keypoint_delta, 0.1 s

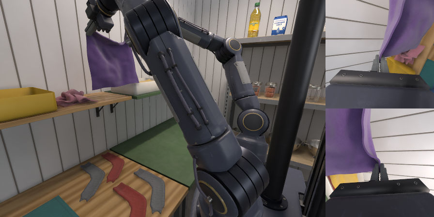R -172 -129 857, -84 27 48, -23 -96 13, 3. L -296 -131 683, -72 48 50, 39 88 -28, 3. Base. Camera 585, 0 27 96, 100 -1 0

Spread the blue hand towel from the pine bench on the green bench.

R469509510502496507502487508 L475515512490478508496485504 B500500500
